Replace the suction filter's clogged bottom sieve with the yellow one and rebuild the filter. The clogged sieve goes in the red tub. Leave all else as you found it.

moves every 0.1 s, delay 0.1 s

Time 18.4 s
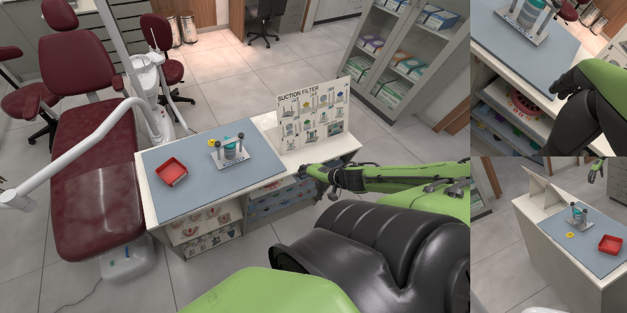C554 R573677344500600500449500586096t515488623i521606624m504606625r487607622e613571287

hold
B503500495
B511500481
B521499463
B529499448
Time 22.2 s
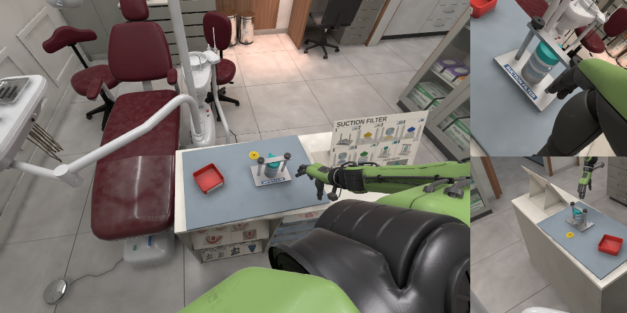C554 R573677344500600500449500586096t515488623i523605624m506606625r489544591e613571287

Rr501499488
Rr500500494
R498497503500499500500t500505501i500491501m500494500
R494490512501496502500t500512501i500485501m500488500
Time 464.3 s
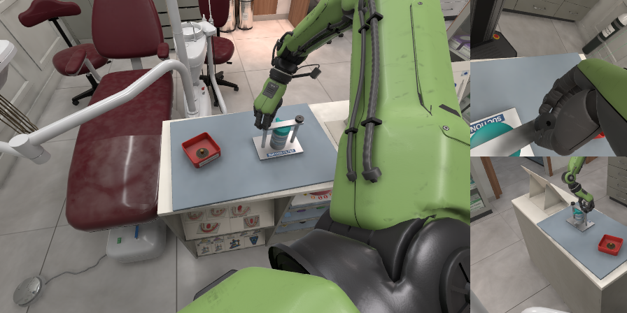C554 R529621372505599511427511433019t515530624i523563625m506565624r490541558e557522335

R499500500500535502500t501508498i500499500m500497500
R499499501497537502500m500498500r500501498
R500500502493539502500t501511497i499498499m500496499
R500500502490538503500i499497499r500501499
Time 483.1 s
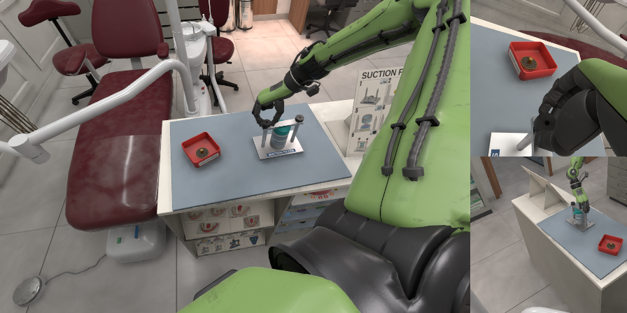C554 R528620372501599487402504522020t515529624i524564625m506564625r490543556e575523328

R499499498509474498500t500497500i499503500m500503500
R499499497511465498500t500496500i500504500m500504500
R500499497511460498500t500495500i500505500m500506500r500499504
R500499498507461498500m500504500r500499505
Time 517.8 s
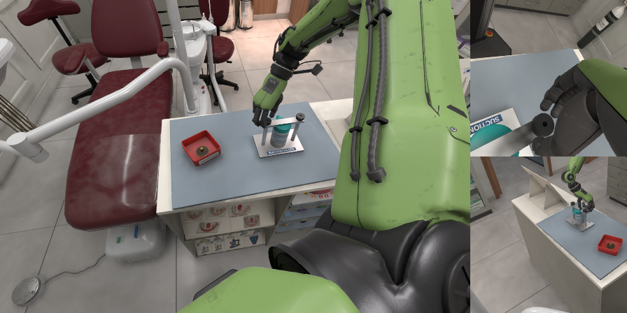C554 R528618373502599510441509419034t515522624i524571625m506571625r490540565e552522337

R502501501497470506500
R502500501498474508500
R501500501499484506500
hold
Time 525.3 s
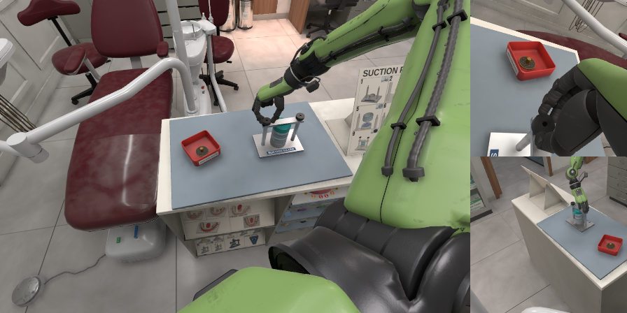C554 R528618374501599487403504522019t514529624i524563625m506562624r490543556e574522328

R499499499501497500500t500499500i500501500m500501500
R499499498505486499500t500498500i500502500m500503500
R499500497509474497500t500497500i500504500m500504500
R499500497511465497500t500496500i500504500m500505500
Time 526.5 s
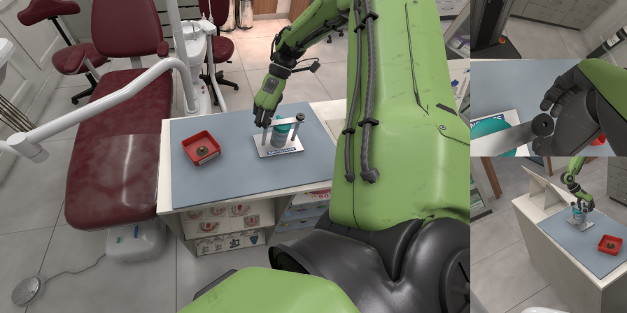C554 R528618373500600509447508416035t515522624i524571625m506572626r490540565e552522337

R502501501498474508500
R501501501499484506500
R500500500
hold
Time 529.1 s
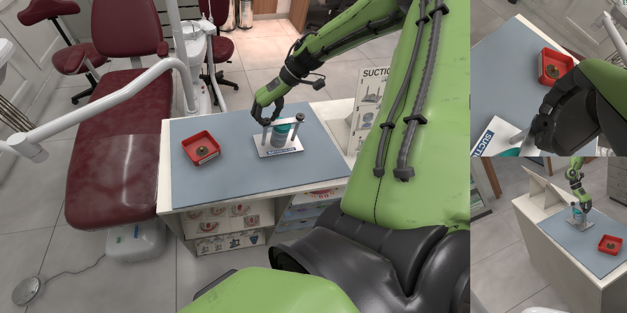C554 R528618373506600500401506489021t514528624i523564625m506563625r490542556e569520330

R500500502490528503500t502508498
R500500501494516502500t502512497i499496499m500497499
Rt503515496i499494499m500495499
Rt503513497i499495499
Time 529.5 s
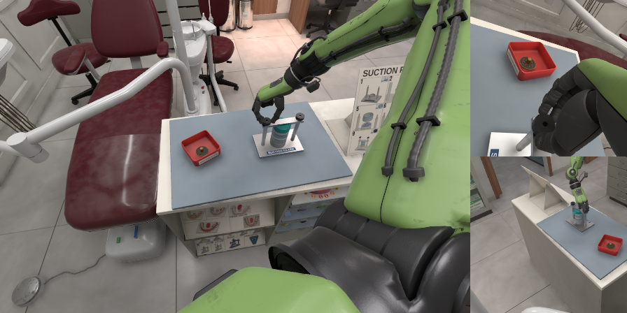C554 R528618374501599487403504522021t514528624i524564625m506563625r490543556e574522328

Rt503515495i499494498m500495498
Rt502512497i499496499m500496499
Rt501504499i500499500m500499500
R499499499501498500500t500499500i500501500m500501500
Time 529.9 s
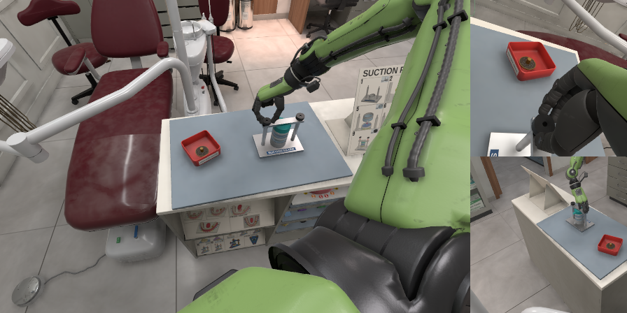C554 R528618374501599487403503522021t514528624i524564625m507563625r490543556e575522328

R499499499504489499500t500498500i500502500m500502500
R499500498508479497500t500497500i500504500m500504500
R499500497510471497500t500496500i500505500m500505500
R499500497510467498500i500506500m500507500r500498504
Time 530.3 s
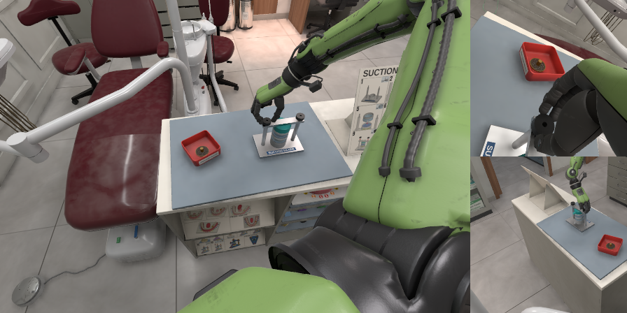C554 R528618373505600496400505500026t514525624i524567625m507566625r490543556e573521329

R500500498508470498500t501498500r500497506
R500500499505477498500t501499500r500497507
R500500500502487499500r500499506
hold
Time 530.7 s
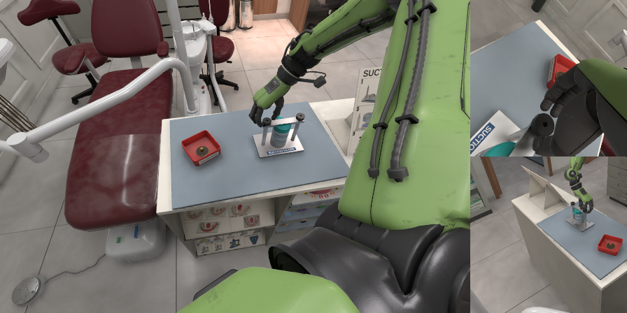C554 R528618373506599509408509461034t515522624i524572625m507572625r490539563e565520332

hold
Rr500501501
hold
Rt500504500i500495500m500495500
hold
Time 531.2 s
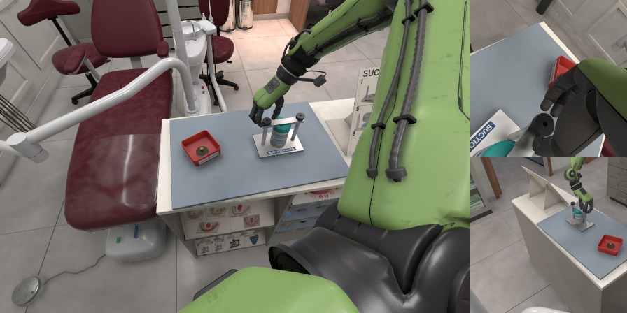C554 R528618373506599509409509461035t515522624i524572625m507572625r490540566e565520332

Rt500504500i500495500m500495500
R500500500500501500500t500504500i500496500m500496500
hold
R499500500500501500500t500499500i500499500m499500500
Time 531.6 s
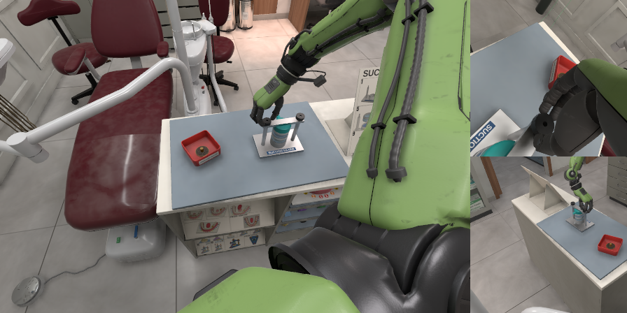C554 R528618373506599509408509461025t515526624i524566625m507566625r490541566e565520332

Rt502516495i499492497m499493497r500500499
R500500500500501500500t503530489i498486495m499486494r500500497
R500499500498507500500t504536485i497483494m500484493
R499499500497516501500t504535484i497483494m500485493r500500497
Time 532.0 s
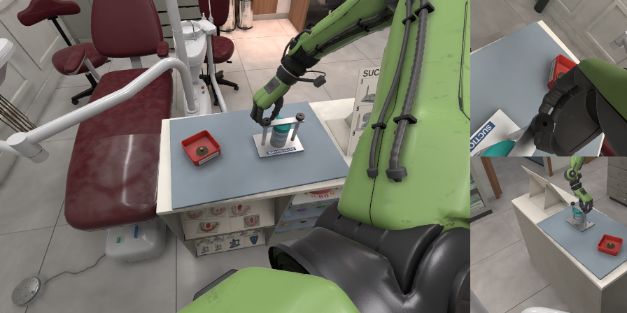C554 R528618373507599508407509464019t515529624i524564625m506563624r490541564e566520332

R499499501495524502500t504535485i497482494m499483493r500500497
R500499501492530502500t504532486i498484494m499485493
R499500502490530502500t503526491i498487496m500488495r500501497
R499500502490527502500t503520494i498490497m501491497r500501497
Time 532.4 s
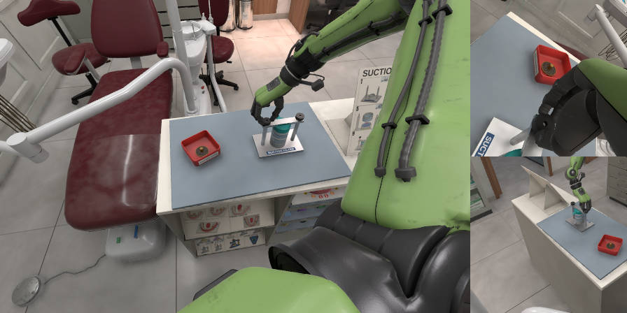C554 R528618373506600498400506494018t514530624i524563625m505563625r490541561e571521330

R499500501493519502500t503514496i498493498m500494498
R499500500497509502500t503511498i499496499m500496499r500501497
Rt503508498i499497499m500497499
R499500500500500500500t503506498i499498499m500498499
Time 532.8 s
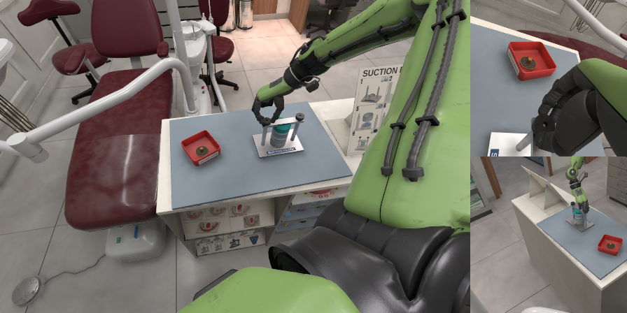C554 R528618374501599487403504522020t513528624i524563625m506563625r490542557e574522329

Rt503506499i499499500m500499500r500500501
Rt502503500i500499500r500500501
Rt500501500i501500500m500500501
R499500499503492499500t499499500i500501500m500501500r500500499
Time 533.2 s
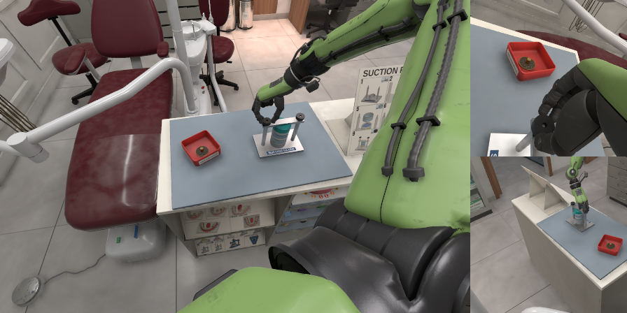C554 R528618374501599487403504522022t514526624i524563625m506563625r490542557e575522328

R499500498508480498500t499498500i500503500m500503500
R499500497510469497500t500497500i500504500m500504500
R500500497511462497500t500495500i500507500m500507500r500499502
R500499498509460498500t501497500r500499505
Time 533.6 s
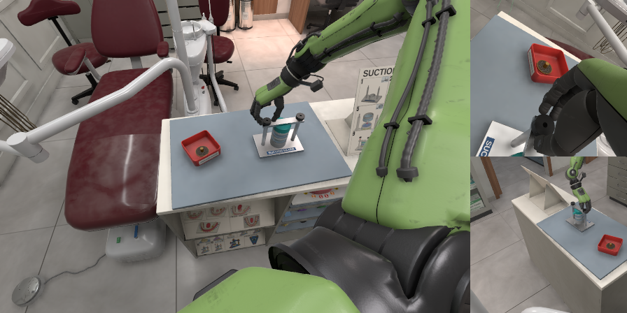C554 R528618373506600500401506488028t514524624i524567625m506567625r490542556e571521330

R500499499506462498500r500500506
R500500499502464498500r500499506
R500500500499466498500r500499505
R500500500498467500500t501501500
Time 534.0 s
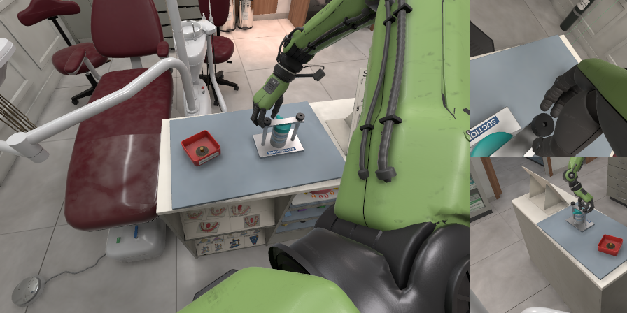C554 R528618373505599511423511437035t514521624i524571625m506571625r490541563e560520334

R501500501497467502500
R502500501497469505500r500500501
R502501501497471508500
R501501501498479507500
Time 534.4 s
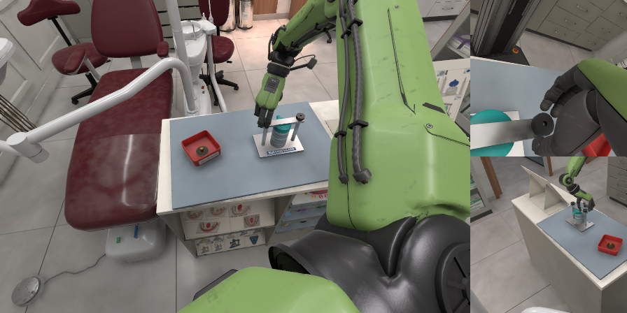C554 R528618373493600506466504406035t515522624i524571625m506571625r490540566e547526339

R500500500499490504500
hold
R500500500
hold
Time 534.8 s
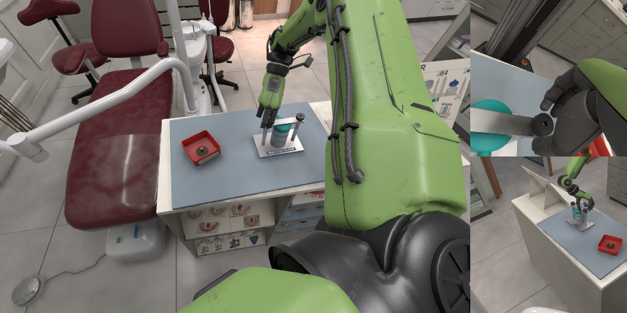C554 R528618373489599505475502403035t515522624i524571625m506571625r490540566e545527340

Rt500505500i500495500m500495500
hold
R500500500500501499500t500505500i500494500m500495500
Rt500502500i500498500m500499500
Rt501512497i499494498m500495498r500500499
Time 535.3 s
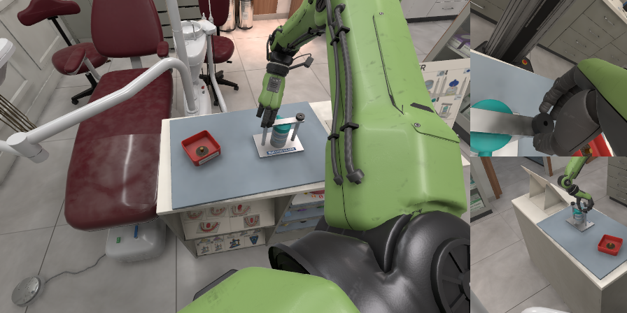C554 R528618373490599505474502403025t515527624i524566626m506567625r490540566e545527340

R499500500500501500500t502526491i498487496m499488495r500500497
R499500500500502499500t502526490i498486496m499487495
R500499500500502499500t502524491r500500497
R499499499501508497500t503524491i498486496r500500497
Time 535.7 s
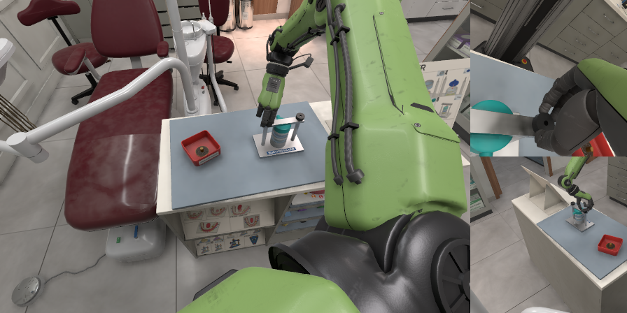C554 R528618373490599505473502404019t515531624i524565625m505564624r490540563e545527339

R498499499502518494500t502520493i498488496m500491496
R498499498503526493500t502519494i498489497m500492497r500501497
R498499499503530495500t502517494i498491497m501493497r500501497
R498499499503533497500t502514496i498493498m501495499
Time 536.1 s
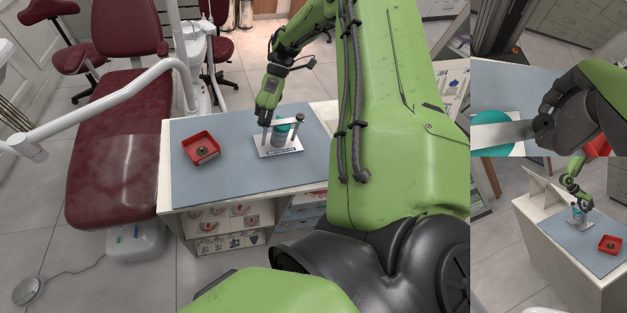C554 R528618373499600509451507413019t514530624i524564625m505564624r490541560e549524338

R499500500503533500500t503510497i498495498m501497499r500501497
R499500500501534501500t504509498i499496499m500498500
R499500501498536502500t504508498r500501498
R499500501495538503500t505510497i499495499r500501499
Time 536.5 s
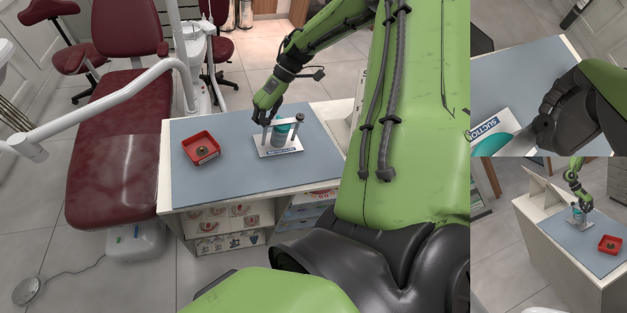C554 R528618373507599509412511454020t513529624i524564625m507564625r490542556e564520332

R500500501491539503500t506512497i499494499m500497499
R500500501489537503500t507513497m500496499
R499500501489532503500t509514496i498493498m499495498
R499500501491522502500t510513497i498494498
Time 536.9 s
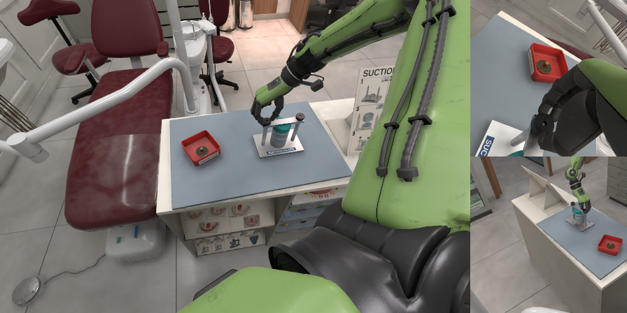C554 R528618374504600493400504508019t510530624i524564625m507564625r490543556e573522329

R499500500496510501500t511511497i498495498m500497499
R498500499499503500500t511509498m500499499
Rm500499500
Rt511511497
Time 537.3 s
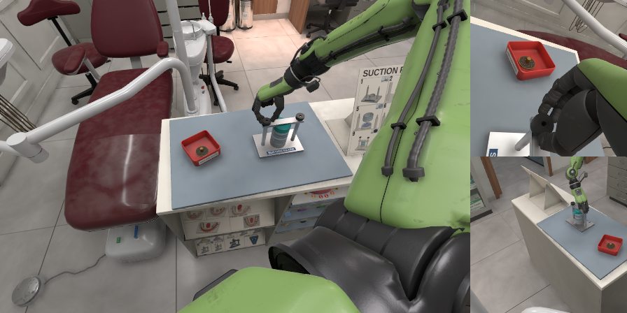C554 R528618374501599487403504522019t510529623i524564625m506563624r490543556e574522328

Rt506506499i499497499m500499500
R499499498t500501500i501500500m501500500
Rt500499500i500502500m500502500
Rt501497500i500503500m500503500
Rt501496500i499504500m500504500
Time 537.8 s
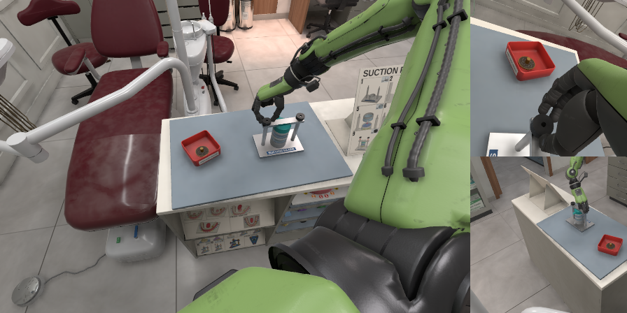C554 R528618374501599487403504522022t509528624i524565625m506564624r490543556e575522328

Rt503494500i500506500m500506500r500499502
Rt505494500i500505500m500506500r500498506
Rt505497501m500505501r500497507
Rr500498506
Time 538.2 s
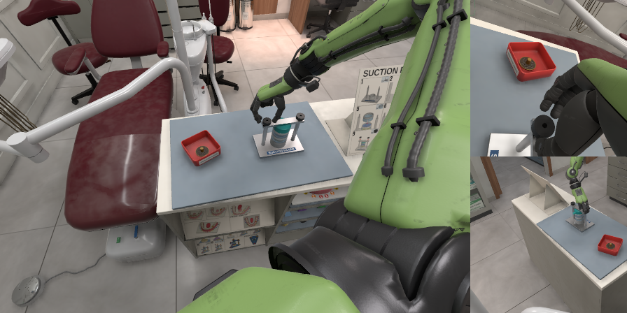C554 R528618374501599487403504522035t513521624i524571625m506571624r490541559e575522328

Rr500499505
hold
hold
R500498500
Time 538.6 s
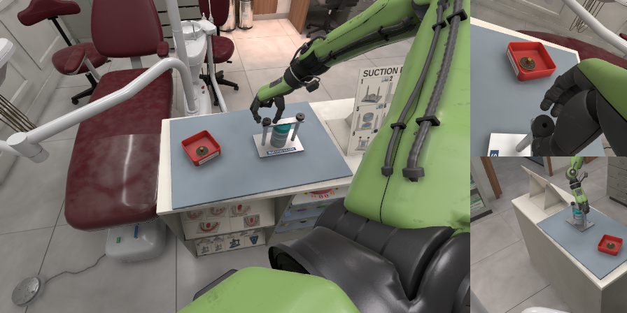C554 R528618374501599487403504522036t515521625i524572625m506572625r490540565e574522328

R500493500e501493500
R500486499e501487500
R500479499e501481500
R500474499e501477499
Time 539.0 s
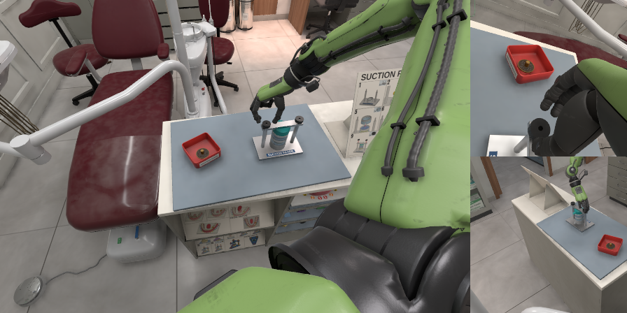C554 R528618374501599487403504522036t515521625i524572625m506572625r490540566e574523328

R500471499500500500500e501476499
R500473499e501477499
R500477499e500478500
R501477499e500478500
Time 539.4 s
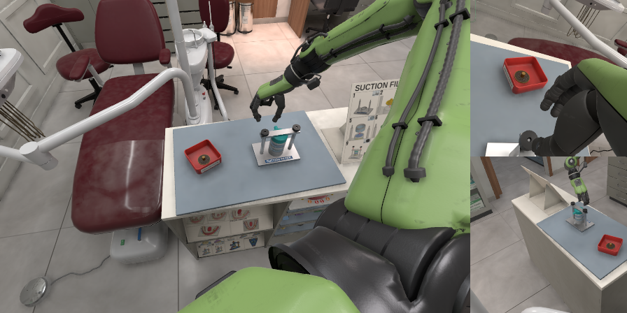C554 R528617374500599486402503522036t515521625i524572625m506572625r490540566e575522328

R501478499e500479500
R500477499e500478500
R500478499e500479500
R500482499e500479500
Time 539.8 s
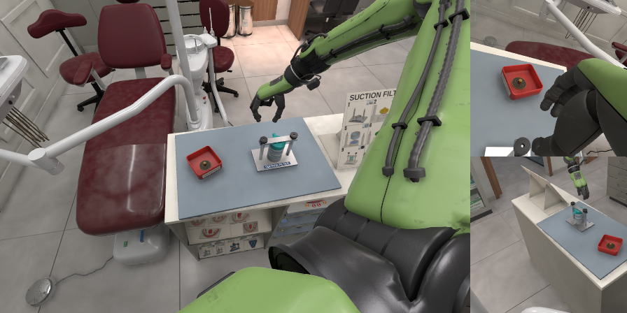C554 R528617374500599487402503522036t515521625i524572625m506572625r490540566e575522328

R500489499e500486501
hold
hold
hold
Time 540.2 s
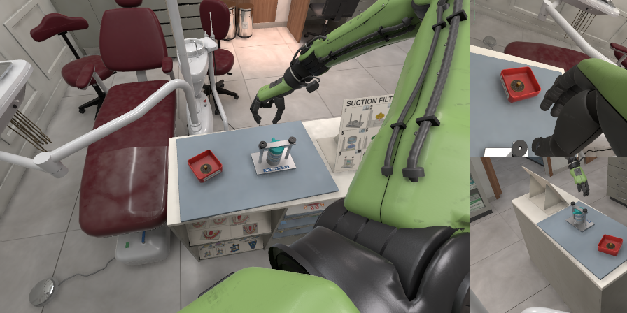C554 R528618373501599487403504522036t515521625i524572625m506572625r490540566e575522328

R500499500
hold
Rt500495500i500506500m500506500
Rt500486500i500514500m500514500
Rt500479500i500521500m500521500
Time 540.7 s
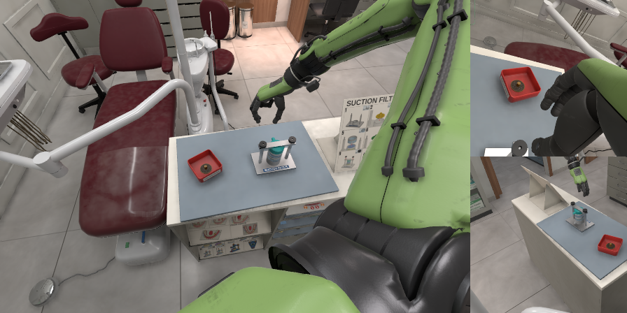C554 R528618373501599487403504522042t515519625i524575625m506575625r490540566e575522328

Rt500475499i500525500m500525500
Rt500479498m500521500
Ri499509499
Ri500504499
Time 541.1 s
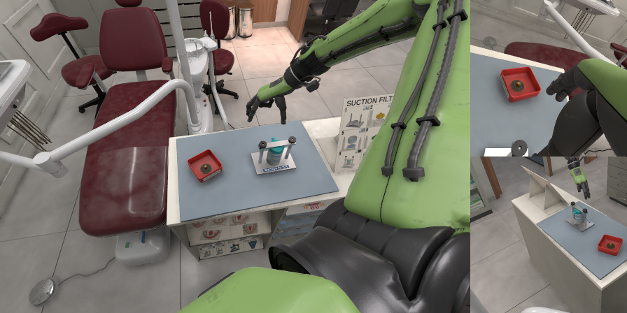C554 R528618373501599487403504522096t515489623i524603625m506605626r490540566e575522328

Ri500503499
hold
hold
hold
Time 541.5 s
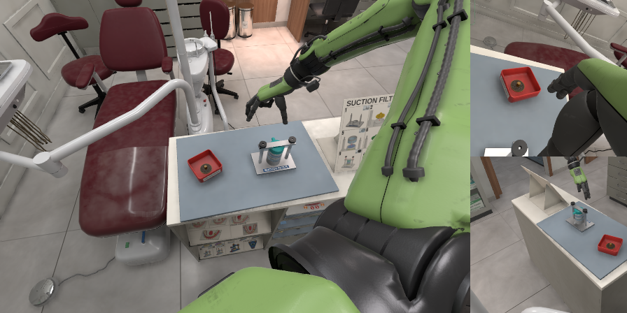C554 R528618373501599487403504522096t515488623i524606624m506606626r490540566e575522328

hold
hold
hold
hold
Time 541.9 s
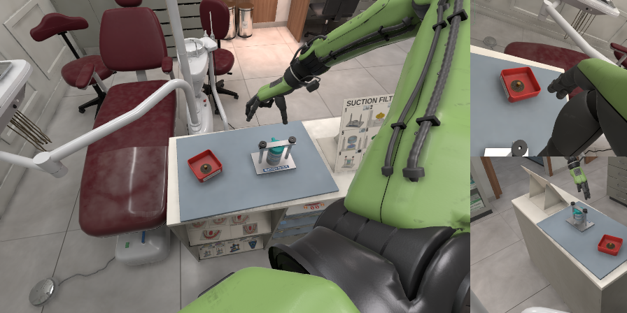C554 R528618373501599487403504522096t515488623i524606624m506606626r490540566e575522328

done
